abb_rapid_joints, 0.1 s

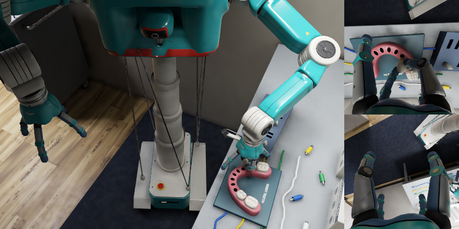R joints 101 48 -88 69 -70 89 131, 556 -218 405, 0 0 -100, 0 100 0, 126, tips 0 -73 123, 72 0 123, 0 72 123, -72 0 123. L joints 45 56 -63 97 -113 76 -111, 430 303 94, 1 -1 -100, -95 -33 0, 14, tips 0 14 123, 79 0 121, 0 -14 122, -85 0 117. Torso joints 637. Base. Camera 982 114 988, -64 -6 -76, -5 100 -3
T_ROB_R: MoveAbsJ [101.3,47.6,-88.4,69.2,-70.2,89.1,130.7], vmax, fine, tool0;
T_ROB_R: g_MoveTo 126.1;
T_ROB_R: Set_thumb [0.0,-72.6,123.2];
T_ROB_R: Set_index [72.4,0.0,123.3];
T_ROB_R: Set_middle [0.0,72.4,123.3];
T_ROB_R: Set_ring [-72.4,0.0,123.3];
T_ROB_L: MoveAbsJ [44.9,55.6,-63.5,97.4,-113.1,75.7,-111.4], vmax, fine, tool0;
T_ROB_L: g_MoveTo 14.4;
T_ROB_L: Set_thumb [0.0,14.0,122.6];
T_ROB_L: Set_index [78.8,0.0,120.9];
T_ROB_L: Set_middle [0.0,-13.8,122.4];
T_ROB_L: Set_ring [-85.4,0.0,117.3];
Set_torso [637.0];
Set_base [0.0,0.0,0.0];

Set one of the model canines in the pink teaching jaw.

T_ROB_R: Set_middle [0.0,72.3,123.3];
T_ROB_L: MoveAbsJ [45.0,55.4,-63.7,97.3,-113.1,76.0,-111.3], vmax, fine, tool0;
T_ROB_L: g_MoveTo 0.5;
T_ROB_L: Set_thumb [0.0,3.9,117.5];
T_ROB_L: Set_index [78.6,0.0,121.0];
T_ROB_L: Set_middle [0.0,1.7,113.7];
T_ROB_L: Set_ring [-85.3,0.0,117.4];
